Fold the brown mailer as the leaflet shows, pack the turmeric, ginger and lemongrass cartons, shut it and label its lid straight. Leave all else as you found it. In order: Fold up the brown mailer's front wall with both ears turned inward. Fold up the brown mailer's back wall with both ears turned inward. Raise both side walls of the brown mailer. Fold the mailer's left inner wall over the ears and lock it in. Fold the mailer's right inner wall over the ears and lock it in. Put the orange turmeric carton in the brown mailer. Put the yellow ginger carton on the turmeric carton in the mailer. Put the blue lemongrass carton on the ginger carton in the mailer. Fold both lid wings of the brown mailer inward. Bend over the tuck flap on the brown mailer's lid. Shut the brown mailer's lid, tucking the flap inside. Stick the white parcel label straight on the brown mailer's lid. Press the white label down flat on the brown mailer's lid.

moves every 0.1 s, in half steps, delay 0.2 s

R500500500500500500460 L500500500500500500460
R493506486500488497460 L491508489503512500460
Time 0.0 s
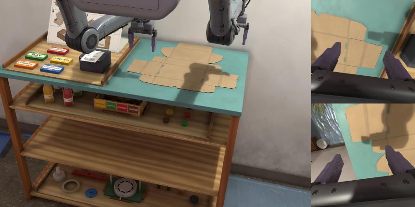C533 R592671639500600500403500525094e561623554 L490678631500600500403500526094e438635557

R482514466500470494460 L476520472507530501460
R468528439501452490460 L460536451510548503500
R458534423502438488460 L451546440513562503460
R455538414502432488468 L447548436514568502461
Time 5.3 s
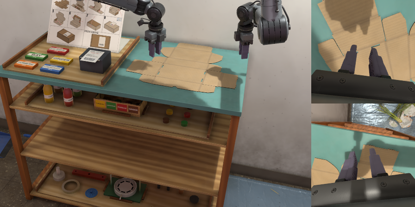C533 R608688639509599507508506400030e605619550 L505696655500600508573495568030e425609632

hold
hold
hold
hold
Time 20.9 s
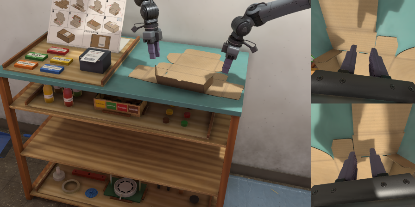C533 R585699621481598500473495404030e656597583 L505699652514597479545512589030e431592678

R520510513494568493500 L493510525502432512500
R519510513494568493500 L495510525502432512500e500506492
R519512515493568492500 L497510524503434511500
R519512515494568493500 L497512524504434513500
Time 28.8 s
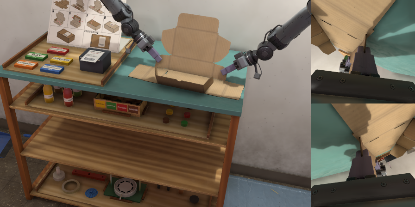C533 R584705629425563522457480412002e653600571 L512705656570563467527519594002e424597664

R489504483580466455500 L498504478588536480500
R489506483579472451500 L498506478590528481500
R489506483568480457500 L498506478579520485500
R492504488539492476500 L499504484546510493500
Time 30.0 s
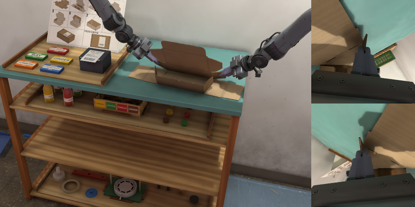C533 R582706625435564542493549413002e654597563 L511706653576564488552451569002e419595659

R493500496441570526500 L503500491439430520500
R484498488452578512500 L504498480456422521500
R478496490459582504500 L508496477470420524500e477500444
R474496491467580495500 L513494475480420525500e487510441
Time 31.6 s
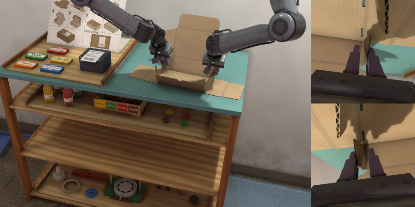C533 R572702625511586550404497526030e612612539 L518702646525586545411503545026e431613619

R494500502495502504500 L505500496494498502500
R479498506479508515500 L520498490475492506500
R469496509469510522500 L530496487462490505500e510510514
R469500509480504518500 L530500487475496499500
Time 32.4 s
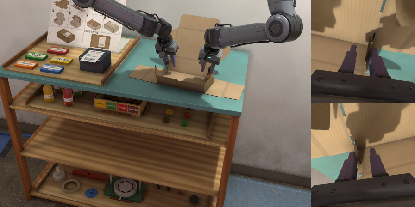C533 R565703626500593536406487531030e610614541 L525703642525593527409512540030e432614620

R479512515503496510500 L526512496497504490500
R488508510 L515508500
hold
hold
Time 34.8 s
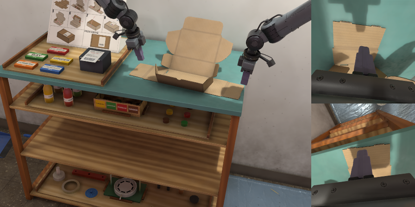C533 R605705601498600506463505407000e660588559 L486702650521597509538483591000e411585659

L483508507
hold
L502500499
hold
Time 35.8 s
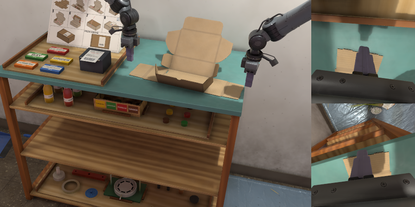C533 R608705600499600500462500408000e659588560 L475705655500600500538500592000e414586663

R498530501 L504530499
R496558499 L505558496
R493548498 L505548494
R494524502499500498500 L503526497
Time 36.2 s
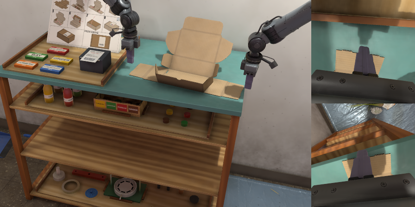C533 R608710600499600500462500408000e658590561 L475710655500600500538500592000e415587663

R495512504 L504514501
R493508504500500500500 L506508498
R489504503 L511502497
R485500507 L517500493
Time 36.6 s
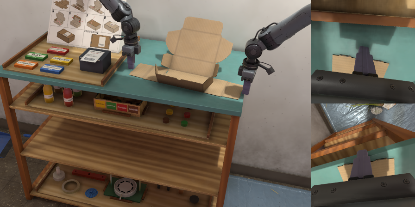C533 R606716600500600500462500408000e655595562 L476716654500600500538500592000e418592662

R489494505 L511492495
R491488505 L507488496
R498496501 L501496502
R505508496 L495508504
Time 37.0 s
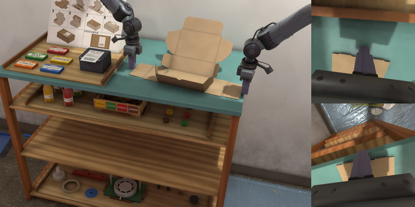C533 R606715600501600499462500408000e654596562 L477715654499600500538500592000e419593662

R500508500 L500508500
R489500505 L509500495
R487482506 L511482497
R487464506 L511464497
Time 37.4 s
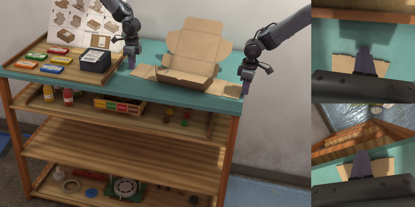C533 R606716600500600500462500408000e654596562 L477716654500600500538500592000e419593662

R485462507 L517460495
R483468507 L519468492
R489472503 L511474495
R489476505 L511478497
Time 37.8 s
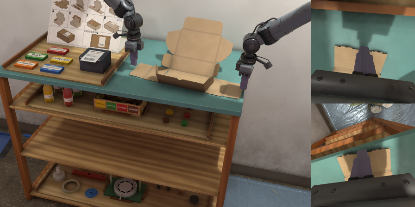C533 R603709601500600500462500408000e655594561 L480709653500600500538500592000e417591662

R493488504 L508486498
R498496501
hold
hold
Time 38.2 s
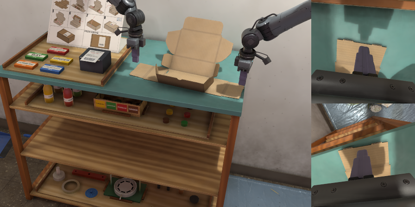C533 R601705602500600500462500408000e656593561 L482705652500600500538500592000e417590662

R525502493 L479502506
R544508487500498500500 L462508511
R534532490 L469532509500498500500
R513556496 L489554503
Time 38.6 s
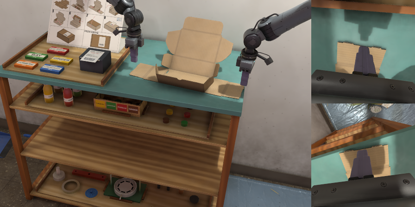C533 R605705601500600500462500408000e657592561 L478705653500600500538500592000e416589662

R501546498 L500546500e520526503
R496524501 L504526499
R495512504 L504512501
R492508502 L505508496
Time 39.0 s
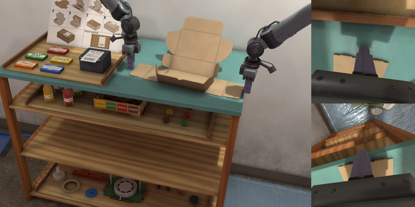C533 R608714600500600500463500407000e656594561 L476714654500600500538500593000e417592662

R489504503 L511504495
R485500507 L515500493
R487494506 L509494495
R489488505 L505488496
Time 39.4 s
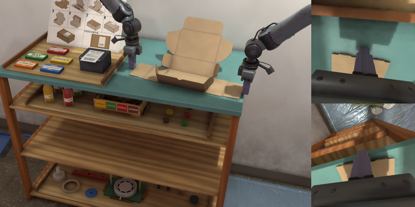C533 R607716601501600500463500407000e654596562 L478716653500600500538500593000e419593662

R500496500 L500496500
R508508498 L495508504
R500510500 L500508500
R489500505 L511500495
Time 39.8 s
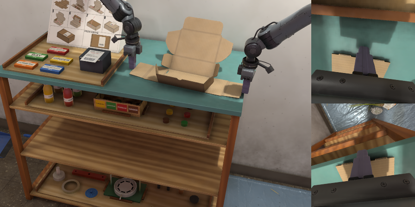C533 R606715601500600500463500407000e654596561 L477715653500600500537500593000e419593662

R485482507e504496507 L513482494
R485464507 L510464497
R483462507 L516460497
R481468506 L521466494
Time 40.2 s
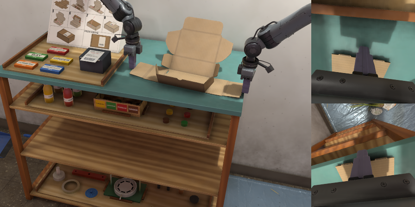C533 R606713601501600500463500407000e655595562 L477713653499600500537500593000e419593662

R479472508 L522472491
R479476508 L521478492
R485486507 L515486493
hold
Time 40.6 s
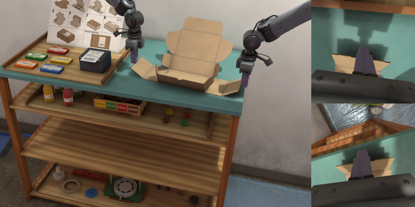C533 R604706602501600500463500407000e657593562 L480706652499600501537500593000e417590662

hold
hold
R483490507 L513492494
R474480512 L522482491
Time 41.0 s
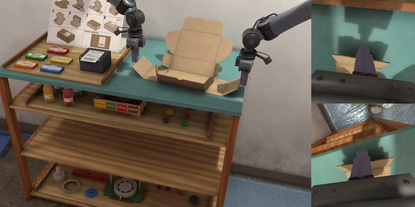C533 R603705602501600500463500407000e657593562 L481705652499600500537500593000e417590663

R467480514 L530480487
R465486515 L535484485
R460492518 L541492484
R458498519 L545500482
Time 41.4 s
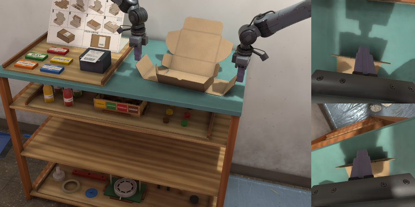C533 R598702604500600500463500407000e656594562 L485701650500600500537500593000e417591663

R455502518 L545502482
R460506514 L539506484
R481522508 L519524492
R502540499 L498542501
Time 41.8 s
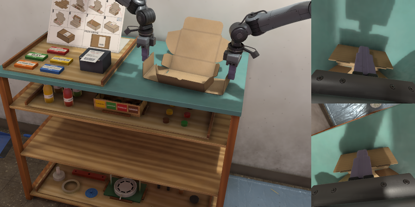C533 R589701608500600500462500407000e651600565 L495701646500600500538500593000e422597662

R513552494 L487550506
R515554493 L485550505e509508503
R510540497 L492540502e512508505
R502526501 L497526503
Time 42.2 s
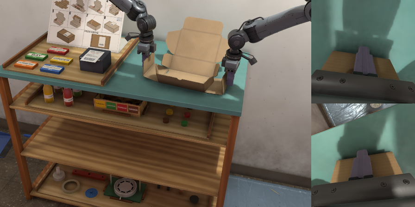C533 R590711608501600500462500407000e648603566 L494710647499600500537500593000e426600661

R495514504 L506514498
R487504504 L511506495
R489496503 L511496495
R489488503 L511488495
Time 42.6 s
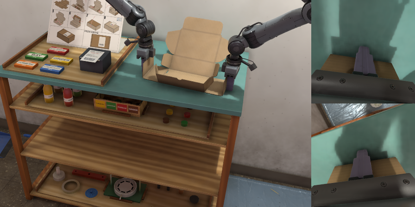C533 R590716608500600500463500407000e647605567 L493716647500600500537500593000e428602662

R487474504 L515474493
R483460507 L517460493
R481452508 L519454492
R479450508 L521452492
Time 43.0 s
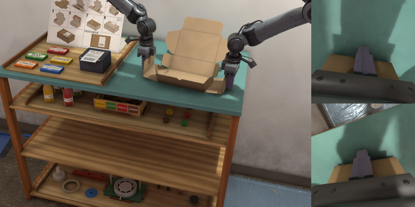C533 R589712608501600500462500407000e647605567 L494712647499600501537500593000e427602662

R479454508e502498501 L521454492
R478456509 L522456491
R469460514 L531460486
R458466515 L541466484
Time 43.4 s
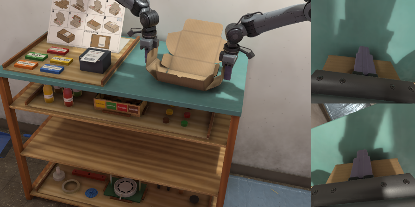C533 R585702609500600500463500407000e648603566 L498702645500600500537500593000e426600662

R451476519 L549476481
R446484522 L556484479
R446492522 L554492478
R452498521 L548498479
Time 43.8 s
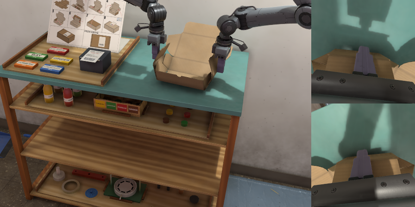C533 R576695613500600500463500407000e642609567 L507695641500600500537500593000e431605660

R470500511 L530500489e531520493
R494498502 L506498498e507502504
R530494487 L470494513
R562490475 L436490523
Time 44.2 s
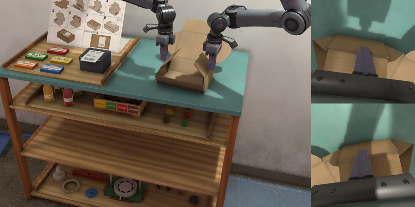C533 R568694616500600500462500407000e632615568 L515694638500600500537500593000e440612656

R586488466 L414488534
R597488463 L405488539
R592488464 L409488538
R577488471 L424488531
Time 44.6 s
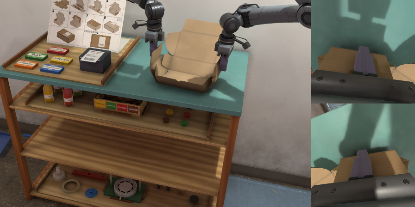C533 R583692610500600500462500407000e643607564 L500692644500600500537500593000e428603660

R543492483 L456492520
R515498495
hold
R500500500 L500500500
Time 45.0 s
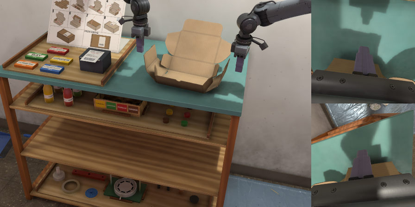C533 R596690605500600500462500407000e656593559 L487690649500600500537500593000e415589662

hold
hold
hold
L498500501
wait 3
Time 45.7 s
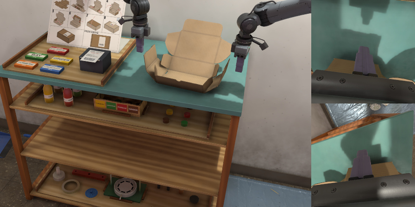C533 R596690605500600500462500407000e656593559 L487690649500600500537500593000e415588662

B499500500
B493500499
B483500499
B471500498
B460500497
L499502496 B451500496
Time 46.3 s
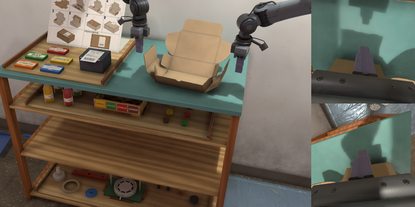C533 R595690602500600500462500407000e654593556 L486690647500600500538500593000e414588659

B444500495
B439500495
B437501495
B437501495
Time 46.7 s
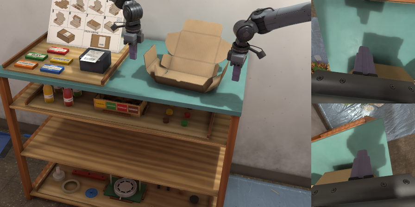C533 R588690582500600500461500408000e646593535 L479690627500600500539500592000e407588641

B440500494
B445500495
B452500496
B461500497
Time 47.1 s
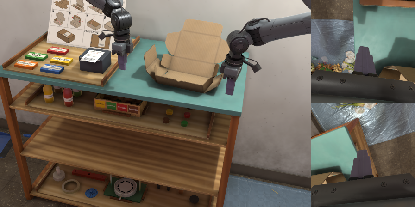C533 R577690554500600500460500408000e635593507 L469690602500600500540500592000e398588617

B471500497
B482500498
hold
hold
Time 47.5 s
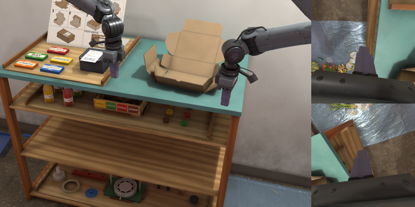C533 R570690537500600500459500409000e628593489 L462690585500600500541500591000e391588602

B500500500
R499506498 L499506498
R499520496e500518500 L499520496e500518500
R501534502e500536500 L501534502e500536500
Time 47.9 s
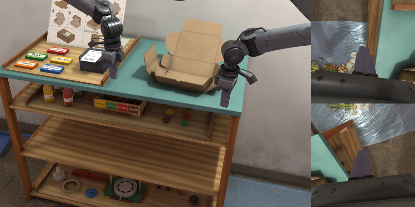C533 R570690536500600500459500409000e627593487 L462690585500600500541500591000e391588600

R501540502e500544500 L501540502e500542500
R500536500e502538499 L499536498e498538501
R500524500e502526499 L500524500e498526501
hold
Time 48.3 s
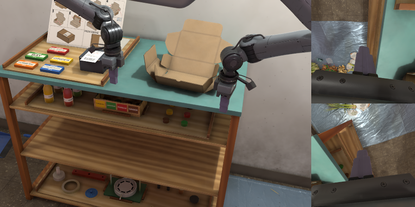C533 R569697535500600500459500409000e627599487 L462697584500600500541500591000e391595600

R500500500
L500500500
hold
hold
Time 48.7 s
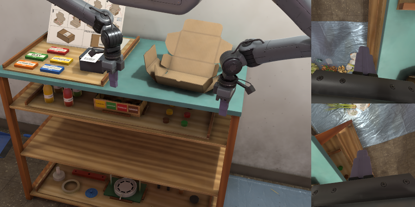C533 R569700535500600500458500409000e627602487 L462700584500600500541500591000e391598600

R497488527501500502540 L512496528496488495510
R492472558502498506540 L525494559492476488500
R488460589505498509540 L535490589490468482500
R488454599503498509540 L544488601486460479500
R487452604503496509540e495528597 L546488609484454478500
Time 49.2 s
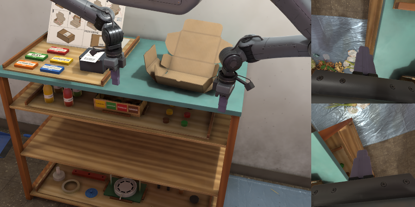C533 R569697541498600501459500409000e626605490 L464699590504600497533501594000e391597602

R487454608503496509540e518498619 L547488611481452477540
R493456608503498509540e525476627 L547490606478448478540
R498460609501500508539e522464626 L545494601474444481528
R500468610e515454624 L542500585469442485500
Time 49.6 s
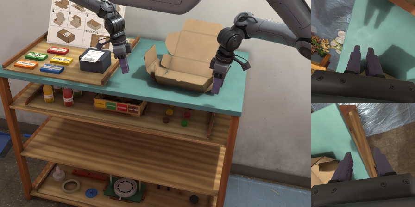C533 R565687564490599505461500408055e625610510 L474697614523597490501510599024e393595606

R505474613e508444620 L537504570466442487500
R514486614498500501500e501438614 L532506555463442490500
R522498613497502499500e491436609 L528508543461444492500
R530512610497502499500e482452589 L525510536460446495500
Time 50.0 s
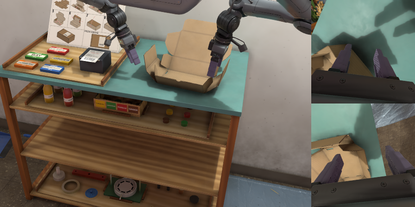C533 R565679589487599505461499408094e629600538 L484697633541589482461535585052e400600610

R533526601e472482560 L522512533460446495500
R529542570502496506500e478506527 L518510528465454495500
R524550538505494509500e490514501 L514508521473466497500
R516534516 L510504511487482498500
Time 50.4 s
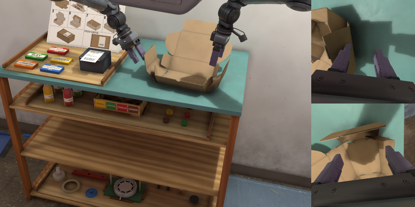C533 R572682613487599502460497408094e625591557 L489699642555580476434558547052e408606611

hold
hold
hold
R500524500
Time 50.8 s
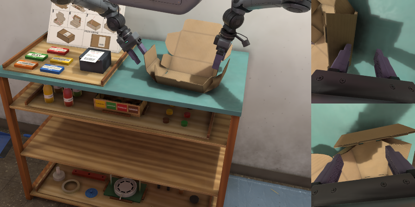C533 R575689618483598504463497407094e623593558 L492700645560576476429564528052e411608612

R496544501498500501500
R492534490497498503500
R492512482496498501500
R491508475500500500500
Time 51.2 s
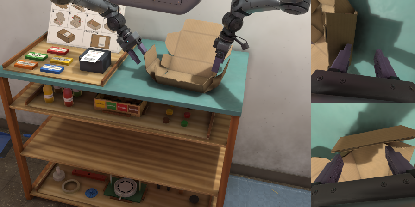C533 R574694618483598503463497407094e621595559 L492700645560577476429564529052e411608612

R488510477504502499483
R493514481504502499500
R494514489504500499477
R486514496
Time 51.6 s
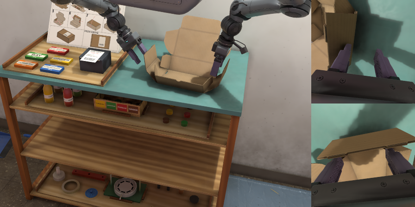C533 R573696614483598504463498407094e622596556 L492700645560577476429564529052e411608612

R477514500502500499472
R476512504
R480510505500500500485
R482516502
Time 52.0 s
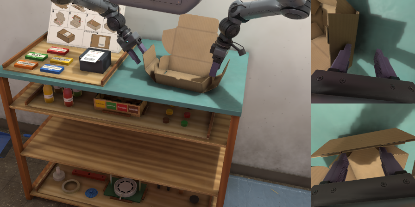C533 R571697614484598507463500407063e622598555 L492700645560577476429564529052e411608612

R490516501498500501485
R493520498
R496516499
R497516499500500500500
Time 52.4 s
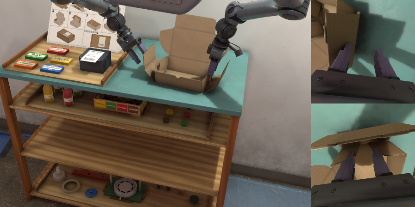C533 R568698615484598507463500407033e620599556 L492700645560577476429564529052e411608612

R497514499
hold
hold
L513500494
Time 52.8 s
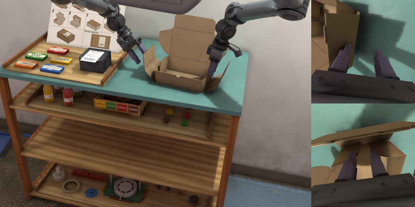C533 R568699615484598507463500407031e619599556 L492700645560577476429564529052e411608612

L531498487
L548498479
L557498476
L559500475
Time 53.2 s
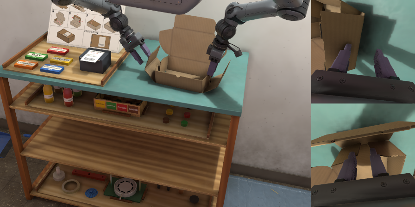C533 R568699615484598507463501407032e620599556 L496699643560576476429564529052e412609611

R495514498498500501491 L559500475
R487516500 L561500475
R481520500498500501482 L556502478504498505494
R481522500 L535512490523492524500
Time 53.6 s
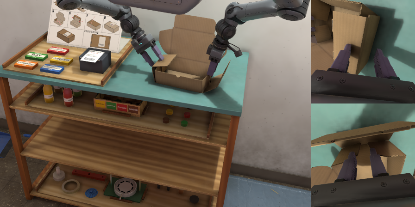C533 R568699615484598507463500407031e619599556 L510699638560576476429565529052e417613611

R489522498 L513520502544486542486e501508491
L506522511557482544500e502510487
L505524515562484538496e511516483
L503528514559488535500e519516489
